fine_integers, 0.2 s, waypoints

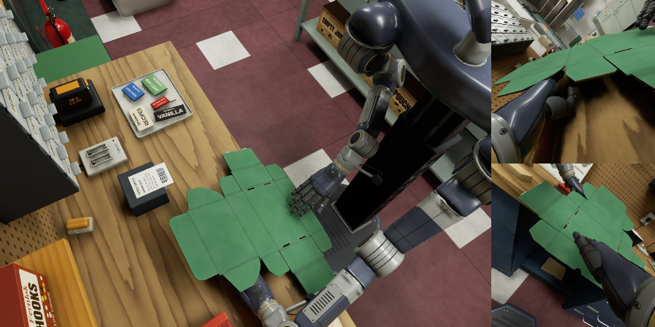R 258 -3 860, 17 10 -98, 98 8 18, 26, tips 55 104 74, 26 141 100, 4 150 105, -17 145 97, -40 121 88. L 579 93 864, 3 -40 -91, -7 91 -40, 0, tips 33 -78 95, 27 -145 95, 5 -40 64, -10 -38 59, -22 -38 54. Base. Camera 716 221 1899, -27 -39 -88, -87 50 5
25792,-267,85998,20673,22705,2869,2632,5533,10429,7397,2641,14092,10027,409,15031,10538,-1719,14521,9723,-3966,12086,8791,57899,9264,86442,-1239,30550,-6451,0,3305,-7791,9491,2674,-14547,9477,533,-3993,6431,-995,-3780,5903,-2163,-3770,5440,0,0,0

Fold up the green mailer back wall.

27617,201,87887,20672,22704,2869,2725,5525,10437,7390,2722,14340,9694,409,15264,10275,-1721,14509,9737,-4008,12254,8551,57889,9316,86457,-1248,30542,-6457,1,3303,-7838,9545,2704,-14616,9334,532,-3994,6422,-1021,-3704,5935,-2133,-3773,5424,1,1,-1
